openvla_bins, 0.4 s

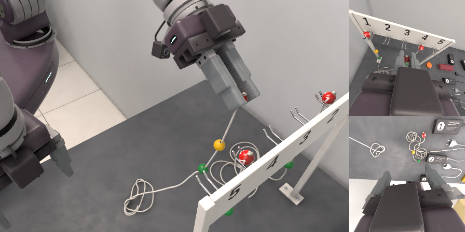R -202 108 414, -2 68 73, -62 57 -54, 94. L 90 -27 390, 51 86 -7, -77 41 -48, 18. Camera 602, 2 -68 -73

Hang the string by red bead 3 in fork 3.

128 128 128 128 128 128 255 138 128 124 131 137 126 40
